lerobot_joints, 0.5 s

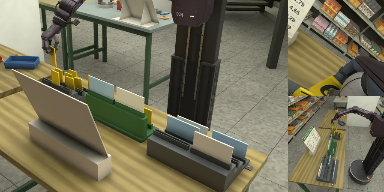R joints 99 56 -116 71 75 -46 47, 610 -403 236, -2 1 -100, 93 -36 -2, 1, tips 12 32 104, 18 46 105, 3 46 105, -9 34 55, -18 33 50. Torso joints 803. Base. Camera 1605 559 731, -79 -41 -46, -48 88 4
{"j1.pos": 98.7, "j2.pos": 56.0, "j3.pos": -115.6, "j4.pos": 70.6, "j5.pos": 74.6, "j6.pos": -46.4, "j7.pos": 47.0, "grip.pos": 1, "thumb_x.pos": 12.2, "thumb_y.pos": 32.1, "thumb_z.pos": 104.1, "index_x.pos": 18.1, "index_y.pos": 46.0, "index_z.pos": 104.8, "middle_x.pos": 2.8, "middle_y.pos": 45.7, "middle_z.pos": 105.1, "ring_x.pos": -8.6, "ring_y.pos": 33.9, "ring_z.pos": 55.4, "little_x.pos": -18.1, "little_y.pos": 33.0, "little_z.pos": 50.0, "t1.pos": 803.0, "forward.pos": 0.0, "left.pos": 0.0, "turn_left.pos": 0.0}

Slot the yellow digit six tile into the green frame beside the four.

{"j1.pos": 101.6, "j2.pos": 52.7, "j3.pos": -116.5, "j4.pos": 89.1, "j5.pos": 68.1, "j6.pos": -54.3, "j7.pos": 63.7, "grip.pos": 0, "thumb_x.pos": 11.7, "thumb_y.pos": 40.8, "thumb_z.pos": 101.2, "index_x.pos": 17.7, "index_y.pos": 41.4, "index_z.pos": 103.1, "middle_x.pos": 3.4, "middle_y.pos": 42.5, "middle_z.pos": 103.6, "ring_x.pos": -8.6, "ring_y.pos": 34.0, "ring_z.pos": 55.7, "little_x.pos": -17.8, "little_y.pos": 33.0, "little_z.pos": 50.1, "t1.pos": 802.2, "forward.pos": 0.0, "left.pos": 0.0, "turn_left.pos": 0.0}
